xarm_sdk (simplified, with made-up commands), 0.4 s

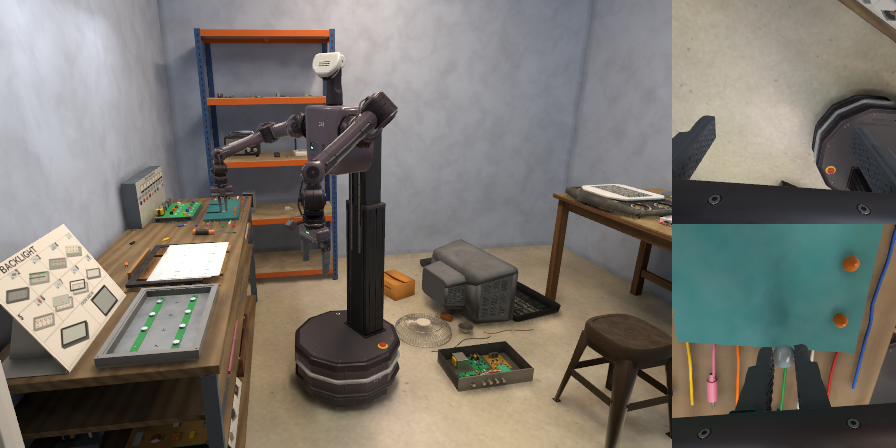R 354 -619 826, 0 0 -100, -97 25 0, 16. L 439 455 897, 0 0 -100, 0 -100 0, 110. Base. Camera 1089 1545 1418, -53 -79 -30, -83 56 -1
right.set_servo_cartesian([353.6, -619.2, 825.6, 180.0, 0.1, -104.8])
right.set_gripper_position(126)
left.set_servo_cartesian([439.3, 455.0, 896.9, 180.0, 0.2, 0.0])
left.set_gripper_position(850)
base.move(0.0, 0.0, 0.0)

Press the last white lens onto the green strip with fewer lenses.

right.set_servo_cartesian([352.6, -619.4, 824.9, 180.0, 0.1, -104.8])
right.set_gripper_position(58)
left.set_servo_cartesian([438.4, 454.4, 897.7, 180.0, 0.1, 0.0])
base.move(1.6, 1.1, 0.2)
